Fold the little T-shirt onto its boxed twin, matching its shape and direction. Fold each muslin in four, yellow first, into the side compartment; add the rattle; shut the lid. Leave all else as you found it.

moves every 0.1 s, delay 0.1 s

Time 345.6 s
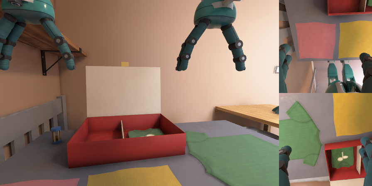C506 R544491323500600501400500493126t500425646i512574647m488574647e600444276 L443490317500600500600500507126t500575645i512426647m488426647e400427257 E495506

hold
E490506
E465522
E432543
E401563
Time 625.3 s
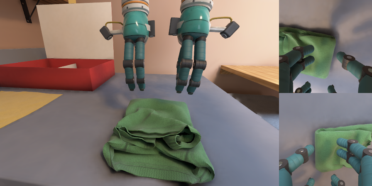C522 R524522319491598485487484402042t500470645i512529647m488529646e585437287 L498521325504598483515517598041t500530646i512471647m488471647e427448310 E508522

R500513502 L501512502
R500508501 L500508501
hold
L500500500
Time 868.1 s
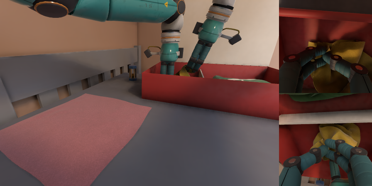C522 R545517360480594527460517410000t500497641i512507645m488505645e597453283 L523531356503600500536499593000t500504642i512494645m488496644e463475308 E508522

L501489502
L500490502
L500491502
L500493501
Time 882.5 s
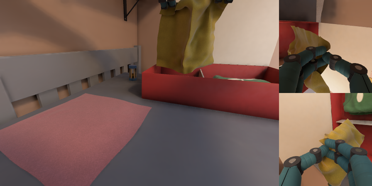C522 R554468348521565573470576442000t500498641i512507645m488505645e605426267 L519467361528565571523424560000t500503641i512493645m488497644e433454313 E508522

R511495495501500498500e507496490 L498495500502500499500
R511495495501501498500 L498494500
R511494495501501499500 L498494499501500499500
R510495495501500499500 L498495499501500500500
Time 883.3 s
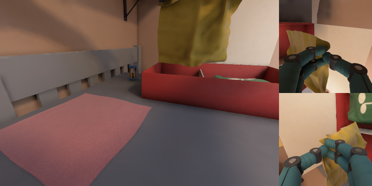C522 R562464344524562575473578444000t500498641i512507645m488505645e610425260 L518463361528562573522421558000t500503641i512493645m488497644e431453312 E508522

R501500499 L500499500
hold
hold
hold
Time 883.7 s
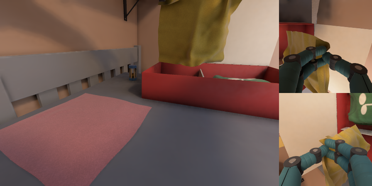C522 R562464344524561575473579444000t500498641i512507645m488505645e610425260 L517463361528562573522421558000t500503641i512493645m488497644e431453312 E508522

hold
hold
hold
hold
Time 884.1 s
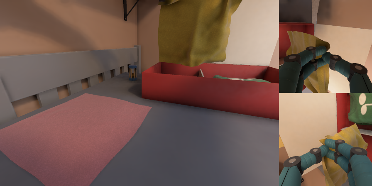C522 R562464344524562575473579444000t500498641i512507645m488505645e610425260 L518463361528562573522421558000t500503641i512493645m488497644e431453312 E508522

hold
B494497494
B482492482
B468486469
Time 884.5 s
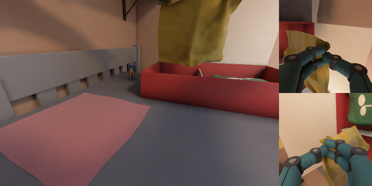C522 R565465341526562574472578444000t500498641i512507645m488505645e612425255 L521464359530562572523422558000t500503641i512493645m488497644e434452310 E508522

L503496494501500500500 B456481459
B450478453
B449478452
B455480456
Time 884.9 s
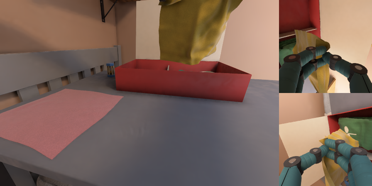C522 R571468334526561575471579445000t500498641i512507645m488505645e617429250 L527467352530562573523421557000t500503641i512494645m488497644e439456306 E508522

B465485466
B479491479
B492497492
hold
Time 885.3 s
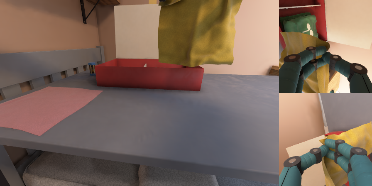C522 R568467342523561576474579444000t500498641i512507645m488505645e617428260 L523466358527561574521421558000t500503641i512494645m488497644e437456309 E508522

hold
hold
hold
hold
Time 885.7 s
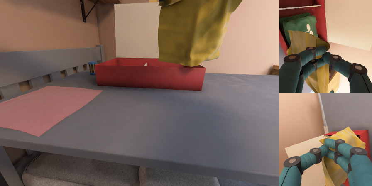C522 R563465341524561575473579444000t500498641i512507645m488505645e612426257 L518464357528562574522421558000t500503641i512494645m488497644e432454309 E508522

hold
hold
hold
hold
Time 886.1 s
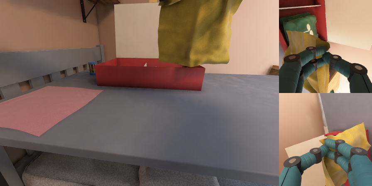C522 R562466341524562575473579444000t500498641i512507645m488505645e612426258 L518465358528562574522421558000t500503641i512494645m488497644e432454309 E508522

hold
hold
hold
hold
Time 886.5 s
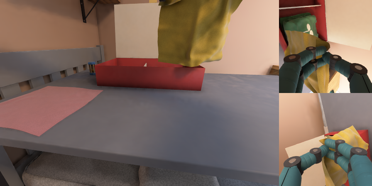C522 R562466341524562575473579444000t500498641i512507645m488505645e612426258 L518465358528562574522421558000t500503641i512494645m488497644e432454309 E508522

hold
hold
hold
hold
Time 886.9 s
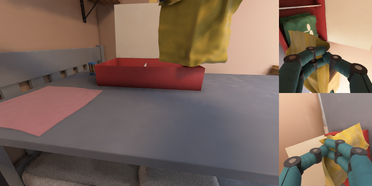C522 R562466341524562575473579444000t500498641i512507645m488505645e612426258 L518465358528562574522421558000t500503641i512494645m488497644e432454309 E508522

hold
hold
hold
hold
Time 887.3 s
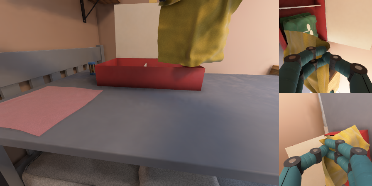C522 R562466341524562575473579444000t500498641i512507645m488505645e612426258 L518465358528562574522421558000t500503641i512494645m488497644e432454309 E508522

hold
hold
hold
hold
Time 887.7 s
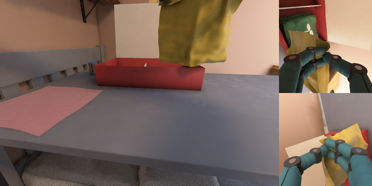C522 R562466341524562575473579444000t500498641i512507645m488505645e612426258 L518465358528562574522421558000t500503641i512494645m488497644e432454309 E508522

hold
hold
hold
hold
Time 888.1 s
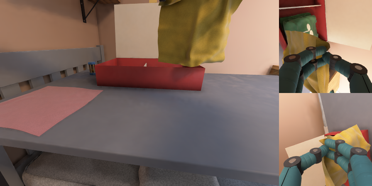C522 R562466341524562575473579444000t500498641i512507645m488505645e612426258 L518465358528562574522421558000t500503641i512494645m488497644e432454309 E508522

hold
hold
hold
hold
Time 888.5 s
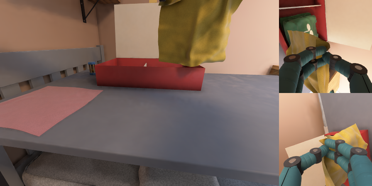C522 R562466341524562575473579444000t500498641i512507645m488505645e612426258 L518465358528562574522421558000t500503641i512494645m488497644e432454309 E508522

hold
hold
hold
hold
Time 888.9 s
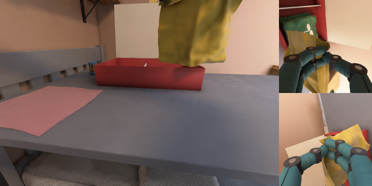C522 R562466341524562575473579444000t500498641i512507645m488505645e612426258 L518465358528562574522421558000t500503641i512494645m488497644e432454309 E508522

hold
hold
hold
hold
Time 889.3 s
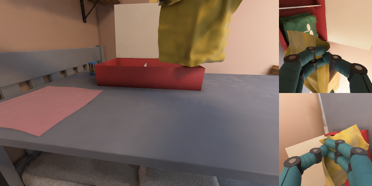C522 R562466341524562575473579444000t500498641i512507645m488505645e612426258 L518465358528562574522421558000t500503641i512494645m488497644e432454309 E508522

hold
hold
hold
hold
hold
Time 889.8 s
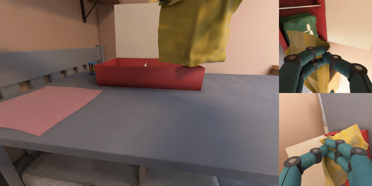C522 R562466341524562575473579444000t500498641i512507645m488505645e612426258 L518465358528562574522421558000t500503641i512494645m488497644e432454309 E508522

hold
hold
hold
R496500501500498500500 L495500498500498500500
R492500502500497500500 L489500495500497500500
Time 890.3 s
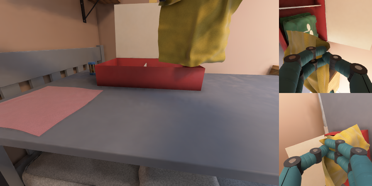C522 R561466341522562576474579444000t500498641i512507645m488505645e612426258 L517465357527562574521421558000t500503641i512494645m488497644e431454309 E508522

R489501502500496500500 L486500494500496500500
R488502502500496500500 L485501494500495500500
R487502502500495500500 L486502494500495500500
R487502503500495500500 L486502495500495500500
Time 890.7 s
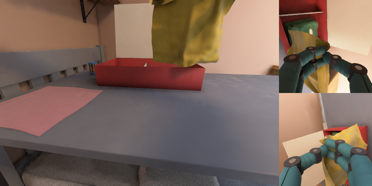C522 R557466342518562577477578442000t500498641i512507645m488505645e610427260 L511465355522561576517421559000t500503641i512494645m488497644e428454308 E508522

R487503503500494500500 L484502496500494500500
R487503503500494500500 L484503495499494500500
R486504502500494500500 L484504496499494501500
R485505502500494500500 L484504498500494501500
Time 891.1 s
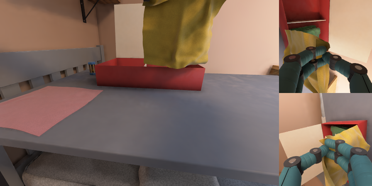C522 R551468344512562578482578441000t500498641i512507645m488505645e609427262 L504466353516562577512421561000t500503641i512493645m488497644e424454308 E508522

R484507503500496500500 L484506500500496500500
R484508503500498500500e490498509 L483508501499498500500
R482511503499499500500 L481511503
R482514503 L481514503498500500500
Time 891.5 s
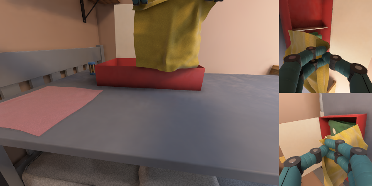C522 R542472345508562578485578439000t500498641i512506645m488505645e605427266 L496471354512563577510422562000t500503641i512493645m488497644e418456307 E508522

R484517503498500501500 L483517502
R486518501 L486518501498500501500
R490518499498500500500 L491518499498500501500
R494519496497500500500 L494518497498500500500
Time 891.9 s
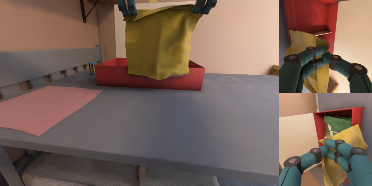C522 R537480345508565576485576437000t500498641i512506645m488505645e600430271 L491478354512565575511424564000t500503641i512493645m488497644e412460305 E508522

R496518493497499501500 L495518494497500500500
R496519490497499501500e499505503 L495519491497500501500
R496519489497500501500e498503503 L496519488497499501500
R495519488497500500500 L496519487497499500500
